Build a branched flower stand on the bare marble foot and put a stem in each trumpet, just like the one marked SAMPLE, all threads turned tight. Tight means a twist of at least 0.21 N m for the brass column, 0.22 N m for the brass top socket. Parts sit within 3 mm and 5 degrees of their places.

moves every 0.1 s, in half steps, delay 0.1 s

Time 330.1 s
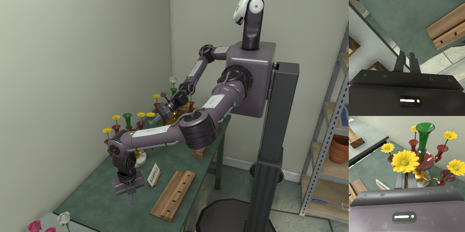C531 R458685540420550467462500593004e546615625 L448702423500600500590500543013e512602401

R504546501
R504544501
R504536501
R504526501
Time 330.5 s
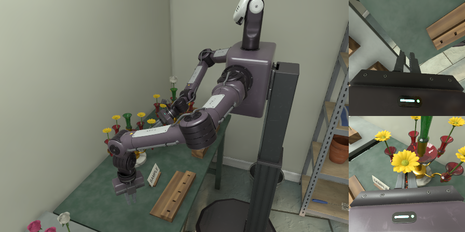C531 R458694540420550467462500593004e545621623 L448702423500600500590500543013e512602401

R504522501
R504518501
R504508501
hold
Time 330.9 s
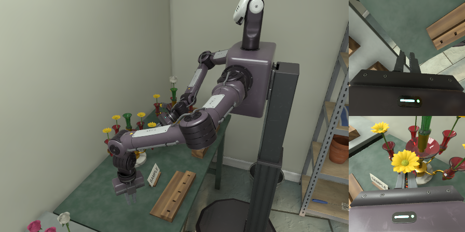C531 R459698539420550467462500593004e545623622 L448702423500600500590500543013e512602401

hold
R502498502502500500508
hold
hold
hold
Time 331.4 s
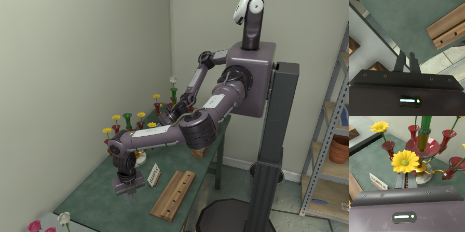C531 R459698540420551467462500592008e545623621 L448702423500600500590500543013e512602401

hold
hold
R513492506
R531480513
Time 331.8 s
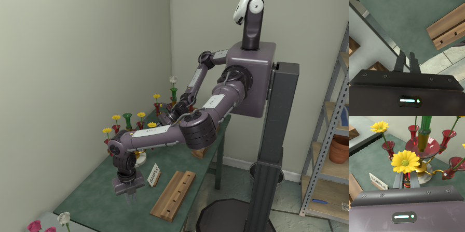C531 R459698540420551467462500592012e545623621 L448702423500600500590500543013e512602401

R546472519e521476529
R554468521
R559472522500502500512
R565480523500504498500
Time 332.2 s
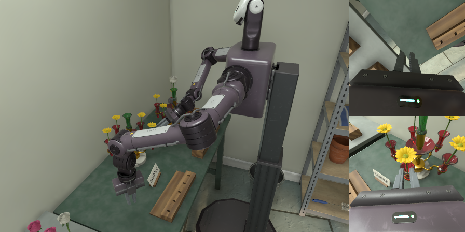C531 R470691544420551468463500593012e552617629 L448702423500600500590500543013e512602401

R579494523499508494487e552506530
R593504525499512492500e570526529
R604510527499516492500e581538525
R606512528501516492500e587540520
